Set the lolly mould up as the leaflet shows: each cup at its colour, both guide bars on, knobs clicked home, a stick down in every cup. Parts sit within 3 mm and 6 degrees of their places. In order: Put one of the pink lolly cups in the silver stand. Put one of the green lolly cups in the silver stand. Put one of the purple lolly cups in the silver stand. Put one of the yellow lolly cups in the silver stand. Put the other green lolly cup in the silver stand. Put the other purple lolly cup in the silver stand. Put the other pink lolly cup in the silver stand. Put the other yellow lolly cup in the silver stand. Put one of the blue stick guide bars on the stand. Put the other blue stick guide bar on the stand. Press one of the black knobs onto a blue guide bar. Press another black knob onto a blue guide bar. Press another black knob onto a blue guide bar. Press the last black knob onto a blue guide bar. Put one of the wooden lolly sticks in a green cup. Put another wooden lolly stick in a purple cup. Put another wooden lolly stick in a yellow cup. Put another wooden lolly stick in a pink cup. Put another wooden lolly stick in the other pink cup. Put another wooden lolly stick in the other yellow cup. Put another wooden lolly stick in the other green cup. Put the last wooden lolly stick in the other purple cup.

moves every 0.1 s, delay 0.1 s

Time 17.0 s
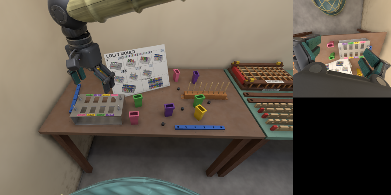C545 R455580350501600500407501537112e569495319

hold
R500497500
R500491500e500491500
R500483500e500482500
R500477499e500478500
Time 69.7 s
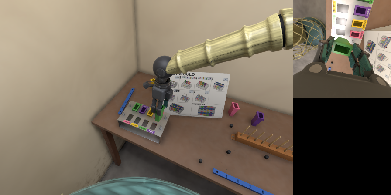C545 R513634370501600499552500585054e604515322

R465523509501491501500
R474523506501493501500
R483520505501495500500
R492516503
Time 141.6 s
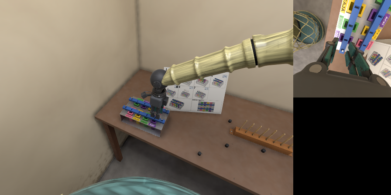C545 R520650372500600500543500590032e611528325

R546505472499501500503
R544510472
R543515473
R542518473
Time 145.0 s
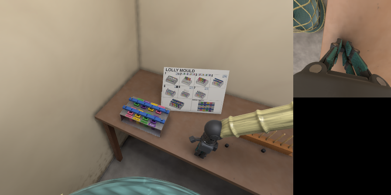C545 R574689336500600500545500589014e651545300

hold
hold
R499489501e502494495
R496477503e501486493
R486469510e492481501
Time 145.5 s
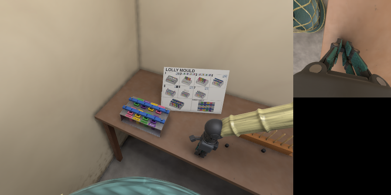C545 R574684337500600500545500589013e651542298

R475468517e483480510
R468469524e478482516
R465471526500499500500e475486519
R464472527500499500500e474487520
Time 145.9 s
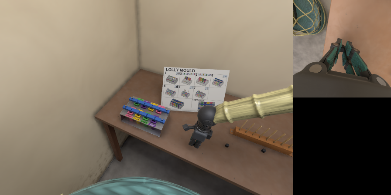C545 R561670346500600500545500589013e642533305

R463475526
R463476527500499500500
R463476528
R464478526
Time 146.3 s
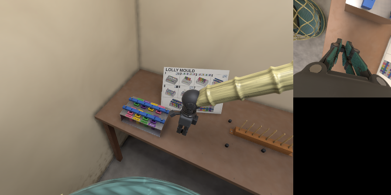C545 R547661356501600500544500590013e633530311

R466480524500499501500
R469484523
R472489521
R475496519
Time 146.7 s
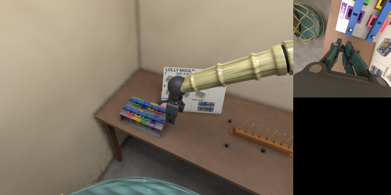C545 R532653367500600499543501590013e622528319

R479501516
R484506511
R490508507501499500500
R495508504
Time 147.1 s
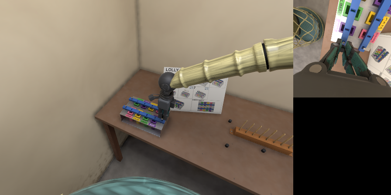C545 R523654374500600500542500591013e612531326

R498506501
R500504500
hold
hold
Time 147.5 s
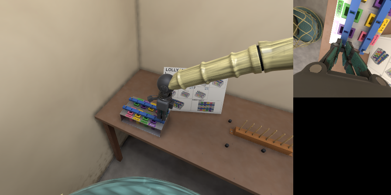C545 R523656374500600500542500591013e612532326

hold
R500504499
R500508500
R500509500
R500508500
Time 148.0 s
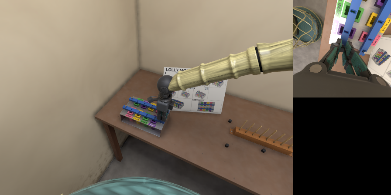C545 R523659374500600500542500591013e611533327

R500507500
R499507500
R499507500
R500507500
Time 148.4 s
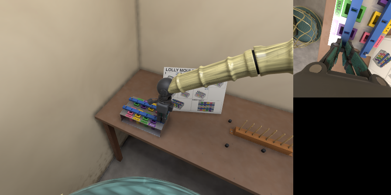C545 R523662374500600500542500591013e611535328

R500511500
R500514500
R500514499
hold
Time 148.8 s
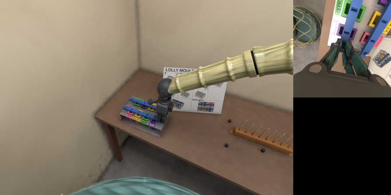C545 R523662375500600501542499591013e611536329

R500509499
R500504499
R500500499
R500497499
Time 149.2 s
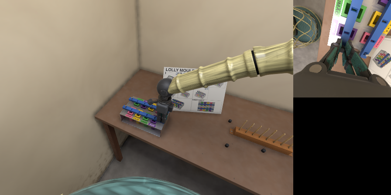C545 R523662374500600500542500591013e611535328

hold
R500496499
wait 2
R500496499499500500511
hold
R500498500500500500500
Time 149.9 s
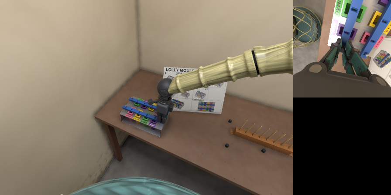C545 R523662374500600500542500591018e611535328

hold
R499494500
R499483500
R508476497
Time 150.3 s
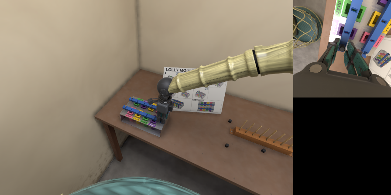C545 R523659374500600500542500591024e612533327

R523475493
R537483490500501500503
R546495488
R550505487499500500504
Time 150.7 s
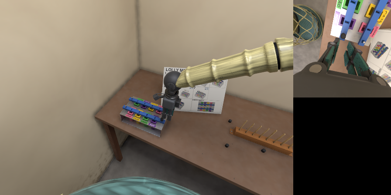C545 R535651371500600500543500590027e624528317

R550509487
R550511486500501499500
R550512486
R550512486500501500503
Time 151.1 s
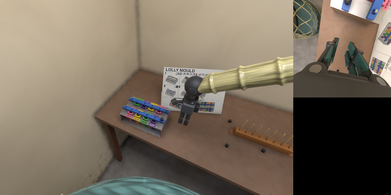C545 R554654366500600500543500590030e636529308

R550513486
R551513487
R550514486
R549514486
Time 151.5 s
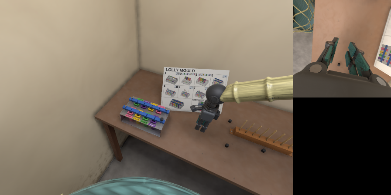C545 R580661359499600500544500590033e654533291

R549514487
R549514487500501499500
R547515487
R543516488
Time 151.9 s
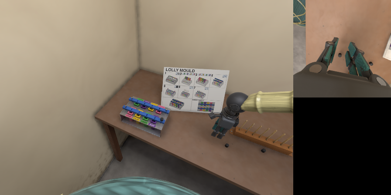C545 R601667353499600500544500590033e664538277

R537516490
R530516491
R522515494
R514513496
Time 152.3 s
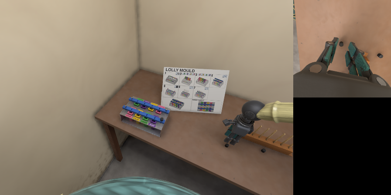C545 R616673349499600500544500590033e669541270

R506510499
R502506500
R500502500
hold
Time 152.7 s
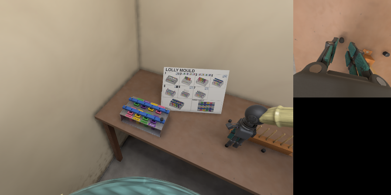C545 R620678348500600500544500590033e670544269

hold
R499500500
hold
R498500500
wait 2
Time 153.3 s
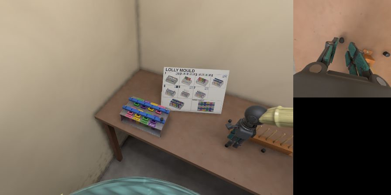C545 R619678348500600500545500590033e670544270

hold
R495507500
R491515500500501500497
R492518501
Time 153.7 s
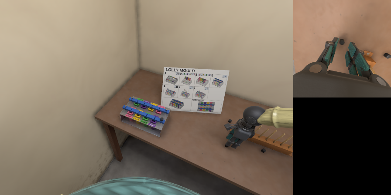C545 R618682348500600500545500589032e669546272

R496516501500500500496
R498514500
R499511500
R499507500
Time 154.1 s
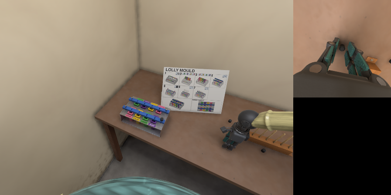C545 R616688348500600500545500589028e668549276

hold
hold
R500499499500500500479
hold
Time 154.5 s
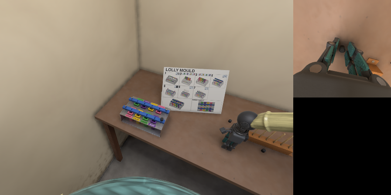C545 R616689348500600500545500589026e668549276

hold
hold
hold
hold
R498488501e501497496
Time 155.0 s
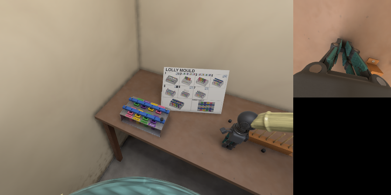C545 R616689348500600500545500589014e668549276

R493477504
R480471510
R467471517
R459474522
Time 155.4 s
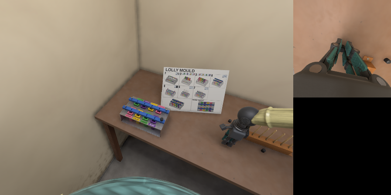C545 R610679352500600500545500589014e665543279

R455478523
R455481523500499500500
R454481523
R454482524
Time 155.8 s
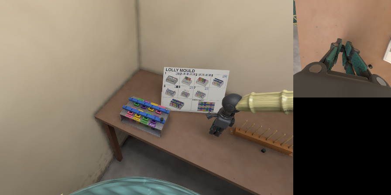C545 R594670360501600499545500590014e657539289

R454482525
R454483524
R454483523501499501500
R454483524
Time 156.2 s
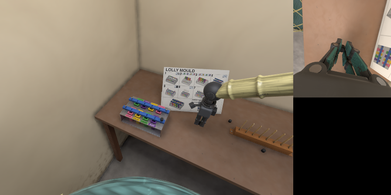C545 R573663371501600499544500590014e644535303

R454484524500499500500
R455485524
R457486522
R461489519
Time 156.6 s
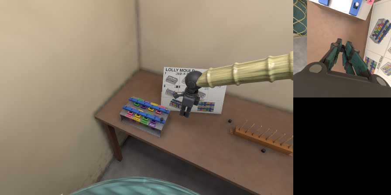C545 R553656381501600499543500590014e630533315

R465493517
R469498516
R474503514
R481507510500499501500
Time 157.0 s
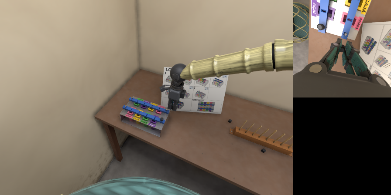C545 R538652389501600499543500590014e618534324

R488509506
R494509503
R498507501
hold
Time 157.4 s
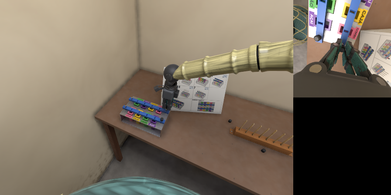C545 R531657393500600499542501591014e613538328

hold
R500500500
hold
hold
hold
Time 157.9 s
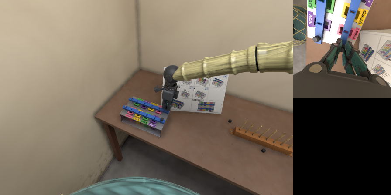C545 R531657393500600499542501591014e613538328

hold
R501499499
hold
hold
hold
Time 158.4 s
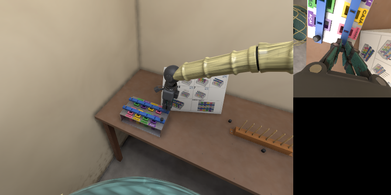C545 R532657392500600500542501591014e613538328

R499504500
R499509500
R500510500
R500509500
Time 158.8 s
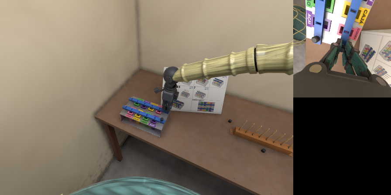C545 R532660392500600499542501591014e613540329

R500508499
R500508500
R500509500
R500512500
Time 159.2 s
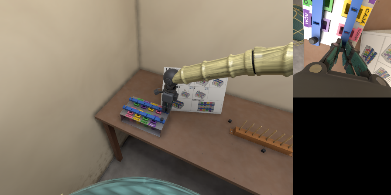C545 R532662393500600500542500591014e613541329

R500512500
R500511500500500500500
R500507500
R500502500
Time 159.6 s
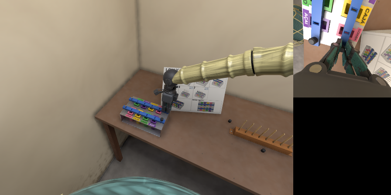C545 R532662393500600500542500591013e612541330

R500498500
R500495499
hold
hold
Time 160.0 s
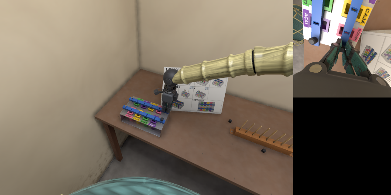C545 R532662392500600500542500591013e613540329

R500495500500500500511
hold
hold
R500500499
R500495499
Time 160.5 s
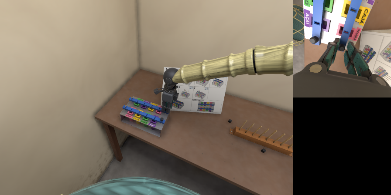C545 R532661393500600500542500591025e613540329

R500483500
R508475500
R522474499
R536481500500501500503
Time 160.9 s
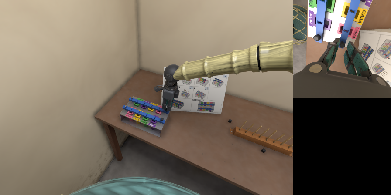C545 R535653392500600500542500591025e617535325

R546493500
R551502499500500500504
R552507499
R553510499
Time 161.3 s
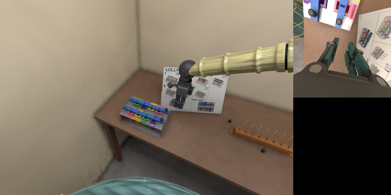C545 R555651392500600500543500590029e631535315

R552512499
R552512499500501499503
R551512499
R550512499
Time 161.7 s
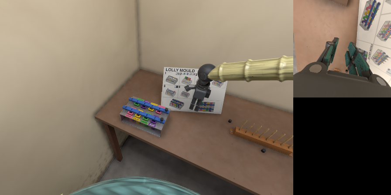C545 R578656392500600500543500590032e643540306

R551513499
R551513499500501500500
R551512500
R551513499500500499503
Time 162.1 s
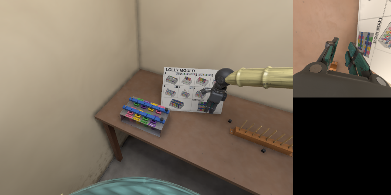C545 R598661391500600500544500590032e650544300

R551514499500500499500
R550514499
R549514499500501500500
R544515499
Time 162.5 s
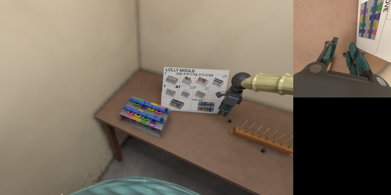C545 R621667391500600500544500590035e658549293

R538515499
R529515500
R521515500
R514513500
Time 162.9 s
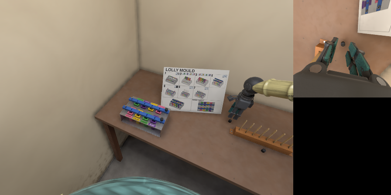C545 R639675391499600500545501589035e662557289

R507510500
R502506500
hold
hold
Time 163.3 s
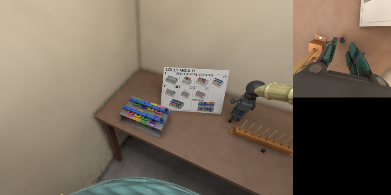C545 R642678391500600500545500589035e662559289

hold
hold
R495507500500500500496
R491515501500501500494
R492518501
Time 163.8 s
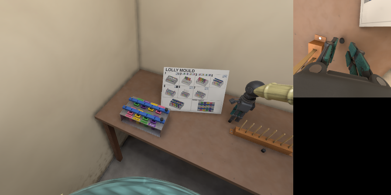C545 R640681391500600500545500589032e661560291

R496517500
R499515500
R500512500
R499507500
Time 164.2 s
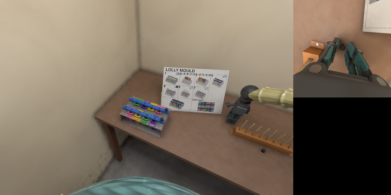C545 R639688391500600500545500589029e660564293

hold
hold
R500499499500500499478
hold
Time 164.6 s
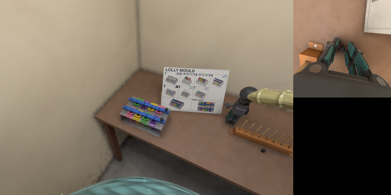C545 R639689391500600500545500589029e660564293

R499499500500500500500
hold
hold
R500500500
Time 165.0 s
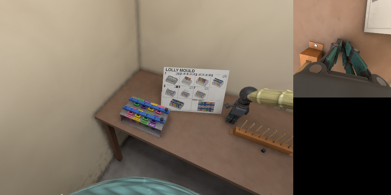C545 R639689391500600500545500589013e660564293

hold
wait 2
R497488500
R493477501500499500500
R479472504500496500500
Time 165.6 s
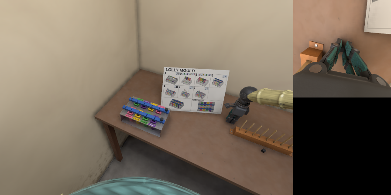C545 R638686391500600500545500589013e660561292

R463474506500493500500
R453479508500491500500
R450482509499490500500
R449485508499490500500
